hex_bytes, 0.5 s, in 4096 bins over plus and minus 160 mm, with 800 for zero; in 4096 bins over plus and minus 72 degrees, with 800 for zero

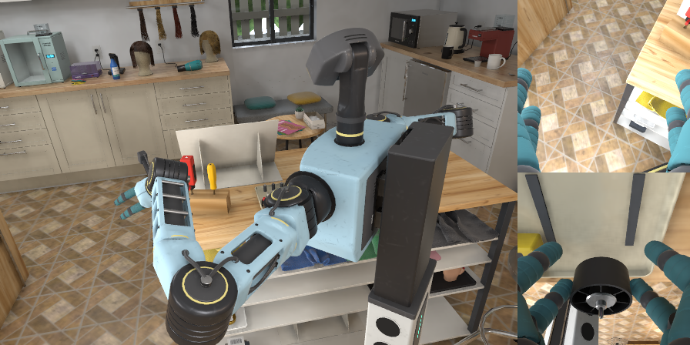R 362 730 1219, 5 97 -25, 98 0 18, 66, tips 19 -41 131, 19 41 131, -19 30 131, -19 -35 132. L -309 477 807, -48 61 63, 80 0 60, 112, tips 19 66 131, 19 -66 131, -19 -66 131, -19 66 131. Base. Camera 793, -3 46 89, 100 6 0

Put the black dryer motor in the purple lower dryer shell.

A58AE15FB6819AAAB168A800800800800800800800800800800800800800800800800800800000800800800800800800800800800800800800800800800
